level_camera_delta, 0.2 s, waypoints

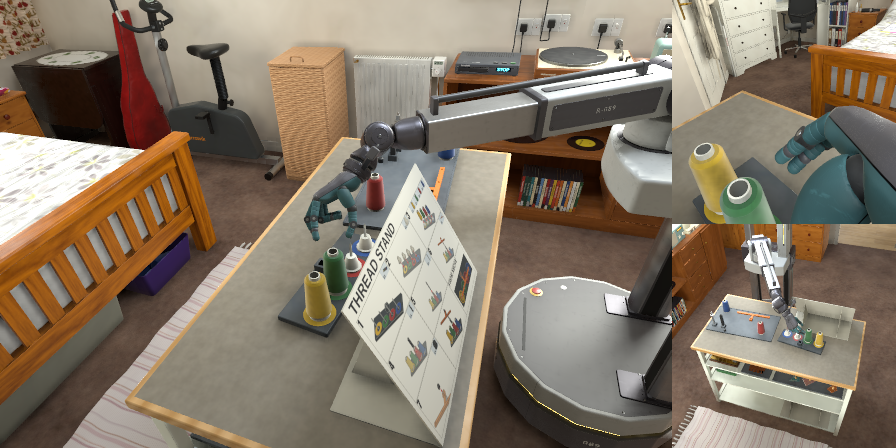R -51 563 739, 1 74 -67, -100 1 -1, 56, tips 15 12 122, 24 83 123, 7 83 123, -9 32 78, -18 32 70. Base. Camera 703, -5 59 81, 100 8 0

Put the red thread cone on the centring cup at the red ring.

R515494527500515500501t500500500i500500500m500500500r500500499l500500501 B500500500
